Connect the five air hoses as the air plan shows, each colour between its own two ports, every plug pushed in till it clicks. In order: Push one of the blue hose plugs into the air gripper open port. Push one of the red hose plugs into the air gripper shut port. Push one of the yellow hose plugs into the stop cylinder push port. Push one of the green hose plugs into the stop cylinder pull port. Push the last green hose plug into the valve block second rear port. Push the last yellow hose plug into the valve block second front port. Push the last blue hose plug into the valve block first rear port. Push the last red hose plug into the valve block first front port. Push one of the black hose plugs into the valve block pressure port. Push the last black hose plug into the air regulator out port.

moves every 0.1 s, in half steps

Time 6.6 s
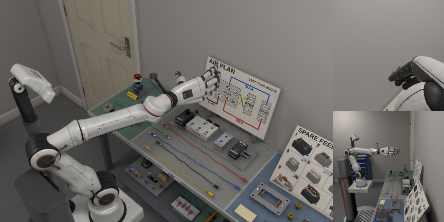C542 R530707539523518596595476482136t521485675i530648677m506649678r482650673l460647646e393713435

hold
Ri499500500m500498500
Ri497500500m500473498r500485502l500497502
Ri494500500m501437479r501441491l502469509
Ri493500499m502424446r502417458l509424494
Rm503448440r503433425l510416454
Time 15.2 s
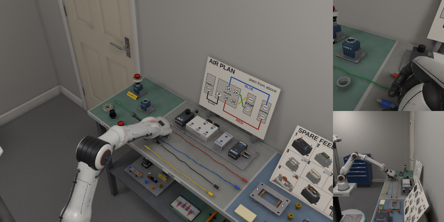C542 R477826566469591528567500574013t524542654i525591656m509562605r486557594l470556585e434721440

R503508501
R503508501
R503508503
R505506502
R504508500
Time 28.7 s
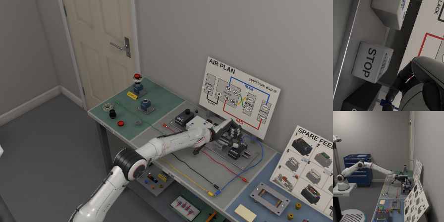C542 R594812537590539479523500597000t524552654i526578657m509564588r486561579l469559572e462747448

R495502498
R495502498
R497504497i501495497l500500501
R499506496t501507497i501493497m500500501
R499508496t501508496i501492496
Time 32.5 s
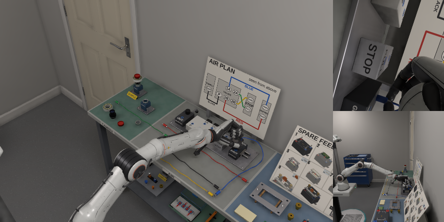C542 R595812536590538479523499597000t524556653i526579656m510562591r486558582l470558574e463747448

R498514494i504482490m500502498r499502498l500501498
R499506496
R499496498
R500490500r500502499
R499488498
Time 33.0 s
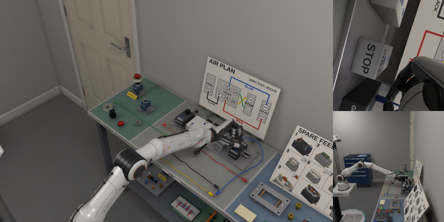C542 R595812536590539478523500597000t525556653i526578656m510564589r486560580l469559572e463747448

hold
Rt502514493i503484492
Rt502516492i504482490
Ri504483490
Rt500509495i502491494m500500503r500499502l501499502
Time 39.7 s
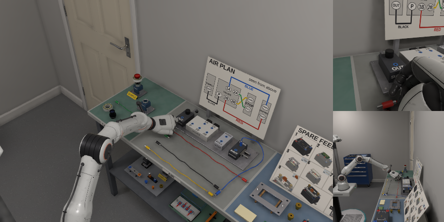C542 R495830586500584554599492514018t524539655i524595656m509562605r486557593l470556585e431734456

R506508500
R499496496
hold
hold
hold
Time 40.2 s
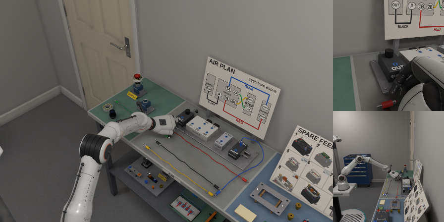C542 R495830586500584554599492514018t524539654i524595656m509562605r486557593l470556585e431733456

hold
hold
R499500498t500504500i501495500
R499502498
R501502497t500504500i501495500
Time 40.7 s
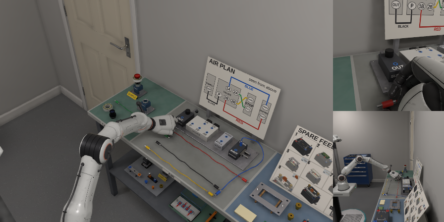C542 R495830586500584554599492514013t525542655i525590656m509562605r486557593l470556585e431734456

Ri500495500
Ri500495500
Rt499503500i500495500
Rt499504500i500495500
Rt499504500i500495500
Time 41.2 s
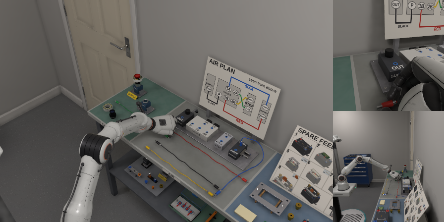C542 R495830586500584554599492514007t525545655i525585657m509562605r486557593l470556585e431734456

Rt500504500i501495500
Rt500504500i501494500
Rt500504500i501494500
Rt499500499i500500499
Rt499503499i500496498m500500499l500500499
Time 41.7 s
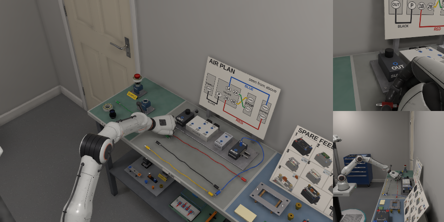C542 R495830586500584554599492514001t525548655i526579657m509562605r486557593l470556585e431734456

Rt500506498i501494497m500500496r500501496l500500496
Rt500508497i501491496m500500495r500500496l501500496
Rt500508497r500500497
Rt500506497i501496497
Rt499500498i500504499m500500502r500500501l500500501
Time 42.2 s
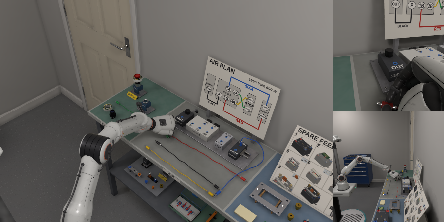C542 R495830585500584554599492514000t526550655i526577656m509562600r486557590l470556581e432734456

Rt499494501i499512500m500500503r500500503l500500503
Rt499492502i498513501m500500503
Rt499492501i498510501m500500503r500500503l500500503
Rt498493501
Ri500501500
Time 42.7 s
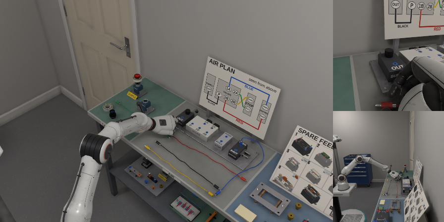C542 R495830585500584554599492514012t525543654i524591656m509562605r486557594l470555585e432734456

hold
R497496497496502501500
R494492496493502503500
R492484497489502504500
R490478496487504505500t500501500
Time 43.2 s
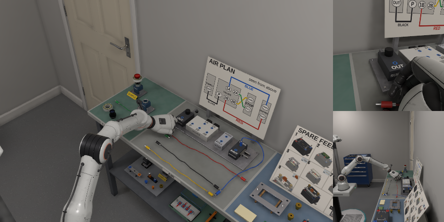C542 R494829585498587549599495512016t524540655i525591656m509562605r486557594l470555585e431734457

R487478494485502506500t501502499
R488484496487502505500
R493490498t501502500
R497496497499500503500t500501500
hold
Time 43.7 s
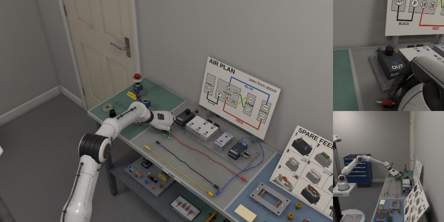C542 R491827584496591542599500511013t525542655i525591656m509562605r486557594l470555585e430734457

hold
hold
hold
R499496498
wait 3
R504498499500494500500
R508500499500484500500
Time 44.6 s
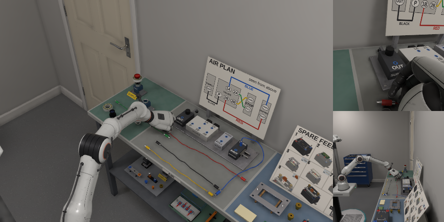C542 R492826584495591542599500513013t524542655i525591656m509562605r486557594l470555585e431734457

R510502498500482500500
R507506497
R506508498
R504508499
R504506499
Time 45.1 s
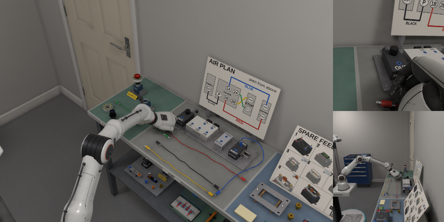C542 R493829585492591541598500520013t524542655i525591656m509562605r486557594l470555585e433735457

R504506499
R506506498
R506506498
R504506499
R504508499
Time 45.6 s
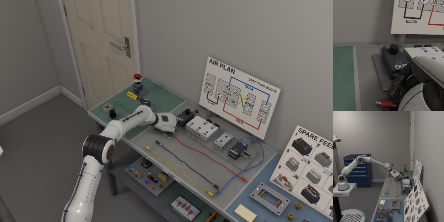C542 R495830585492591541598500520013t524542655i525591656m509562605r486557594l470555585e433736458

R499498496
hold
hold
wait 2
Ri499500500
Rt500504500i500495500
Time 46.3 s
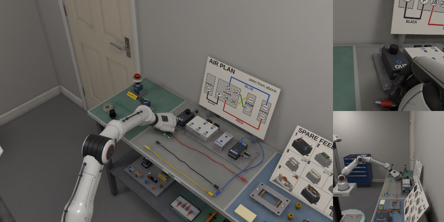C542 R494830585492591541598500520013t524542655i525591656m509562605r486557594l470555585e433736457

R499500498
R499502498t500504500i501495500
Rt500503500i501495500
Ri501495500
Rt500503500i500495500
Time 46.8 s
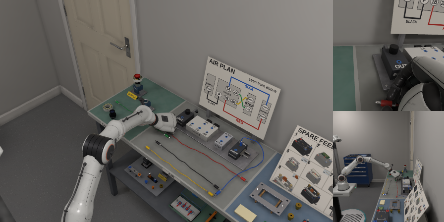C542 R494831585492591541598500520003t524548655i526583656m509562605r486557594l470555585e433736458

Rt500503500i500495500
Rt500504500i500495500
Rt500504500i500501500
Rt500501499i500498499l500500499
R501500497t500503497i501495497m500500497r500501497l500501497
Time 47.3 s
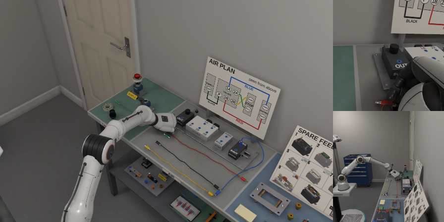C542 R494831585492591541598500520000t525551655i526580657m509562605r486557594l470555584e433736458

Rt500505497i501492496m500499495r500500496l501501496
Rt500505498i501495498r500500496l501501496
Rt500504499i500497499m500500495r500500496l501501496
Rt500503499i500498500m500500495r500500496
Rm500500496r500501496l500501497
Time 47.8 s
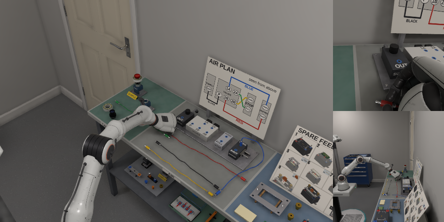C542 R494831585492591541598500520000t525550654i526579656m509561597r486557587l470557578e433736458

Rm500500496r499501496l500501497
Rm500501497l500501497
Rr499502498
hold
R499490498t500504498i501496498m500501499r500502499
R499470498t500507498i501494497m500501498r500501498l500500499
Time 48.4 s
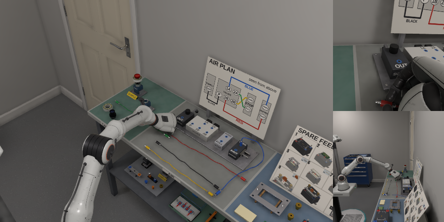C542 R494831585492591541598500520000t525551654i526579656m509562593r486559583l469559575e433736458

R503446497497498497500m500501497r500501498l500500498
R509428490489492489500t501506498i501494497r500501498
R514420486483488483500r500501498l500501499
R517416483479484478500m500501499
R517418483476482477500t501507497i502492496
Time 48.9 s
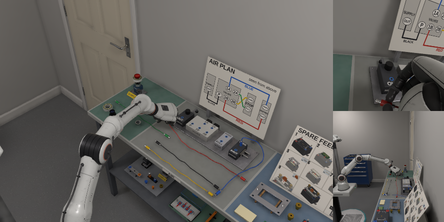C542 R497813582500595530595491529000t525552654i526578656m509564590r486561580l468559573e432731454

R515420483476482477500t501509496i502491495
R514420486476484477500t501511495i502489494
R512418487476484477500t501512494i502488493
R508420488475482475500t501514493i502486492
R506418489475482475500i503486491
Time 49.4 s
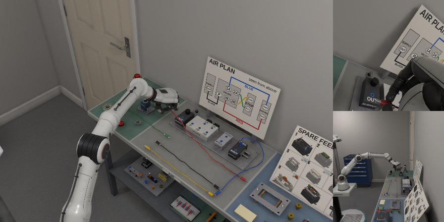C542 R502791577518598508586480547000t525552654i526578656m509564589r486561580l468560573e430730454

R503418490477484475500
R501420491478484477500
R502420488476482477500
R509420484475482475500
R513424478475484475500
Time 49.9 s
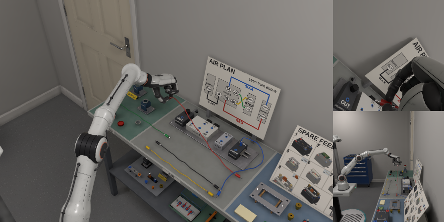C542 R504769573540591491571475566000t525552654i528578656m509564589r486561580l468560573e428731455

R522424468476484477500
R534426456476484477500t501513493i501487492m500500499r499501499l501500499
R547426445478484477500t501514492i501485491
R550434441479484478500t502514493
R556436435479484478500i503487492
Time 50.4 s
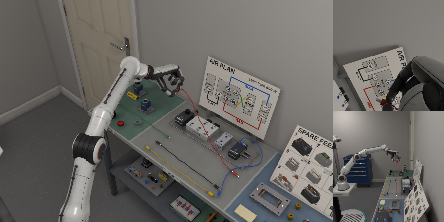C542 R515749561561577480554478581000t525552654i526578656m509564588r485561579l469560572e428725448

R560444433480486482500
R561448431483488483500i503486492
R563450430484488483500t501514493
R563450430484488483500
R566450427483488483500
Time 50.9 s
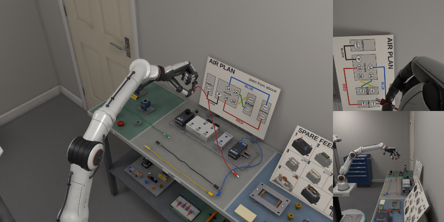C542 R533733542576561476540486591000t525552654i527578656m509564588r485561579l469560572e429716435

R564450427483488483500
R564448427484488483500
R563446430485488484500
R561442433485490484500
R557430437486490486500
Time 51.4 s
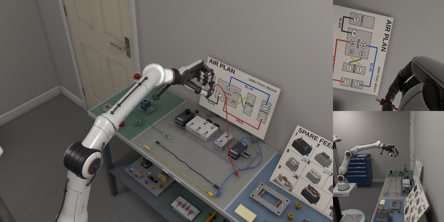C542 R551718523587544477528496596000t525552654i527578656m509564588r485561579l469560572e430711423

R541422451489492489500
R525412471493496494500
R501420487
R478436487499500498500
R461456483
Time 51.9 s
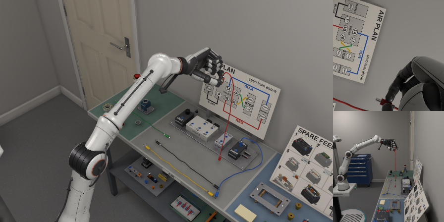C542 R555698516590538478524500597000t525552654i527578656m509564588r485561579l469560572e433712424

R455476479t501513494
R458494480t501510495i502489493
R458500482t500508496i501491495
R457498483t500510495i501489494
R458498480t501512495i502488493
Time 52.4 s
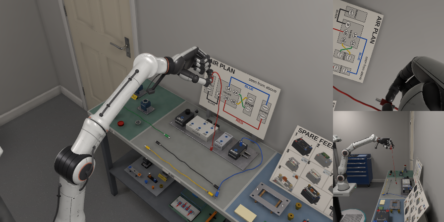C542 R542695511590537478524500597000t525552654i526578656m509564588r485561579l469560572e423707414

R457498478t502513494i503486492
R458498480t502514493i503485491
R460498479t501514493
R458498480
R458498480
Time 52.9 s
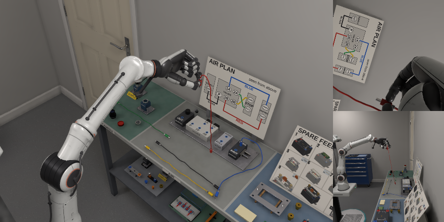C542 R530695506590537478524500597000t525552654i526578656m509564588r485561579l469560572e416704405

R458498482
R458506482
R458526480
R463548482
R481562490
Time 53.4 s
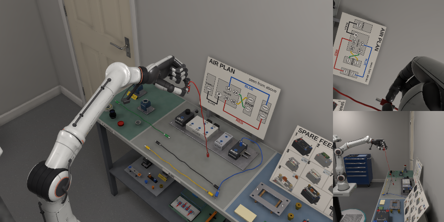C542 R520701502590537478524500597000t525552654i526578656m509564588r485561579l469560572e411703397

R501568497
R515570500
R529568502
R548570507
R552560507
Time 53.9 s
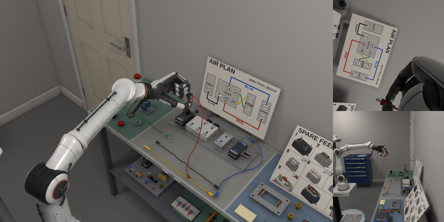C542 R526720503590538478524500597000t525552654i526578656m509564588r485561579l469560572e411703397

R531534503t501512494i503487492
Rt501514493i503485491
R497496497
Rt501511495i502488493
Rt501509496i502490494
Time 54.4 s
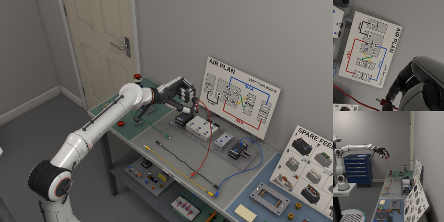C542 R530725504590538478524500597000t525552654i526578656m509564588r485561579l469560572e412704398

Rt500505497i501494496
R516510502t500504498
R553536509i501494497
R582556517
R591558524t500506497i501493496
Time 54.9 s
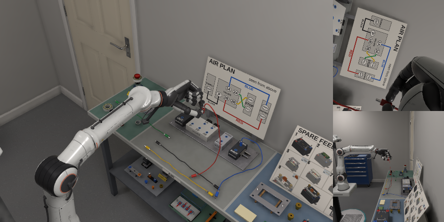C542 R540732506590538477524500597000t525551654i526578656m509564588r485561579l469560572e417704404

R589554529t501507497i502492495
R587552534t501508497i502491495
R588550538t501509496i502490494
R588548543t501510496i502489494
R584548544
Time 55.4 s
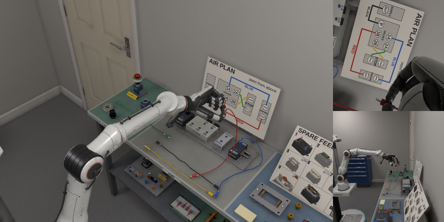C542 R565747516589539477525501597000t525551654i526578656m509564588r485561579l469560572e433711421

R582552543
R576562539
R565574534
R552586527
R535596518
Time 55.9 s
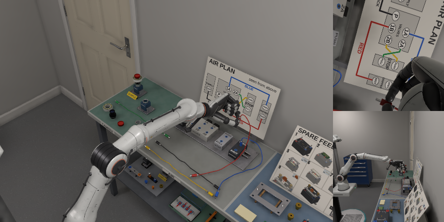C542 R584767526589539477525501597000t525552654i527578656m509564588r485561579l469560572e449725435

R520602512
R507604506
R500606500
R497598499
R499582498
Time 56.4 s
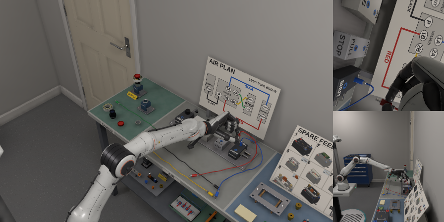C542 R587795528590538477524500597000t525552654i527578656m509564588r485561579l469560572e454732440

R499560498
R499534498
R497514499t500509496i501491494
Rt500505498i501494496
Rt500503498i501496497
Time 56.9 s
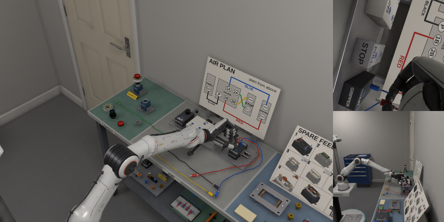C542 R587805528590538478524500597000t525552654i526578656m509564588r485561579l469560572e456735442

hold
Rt500503499
hold
hold
hold
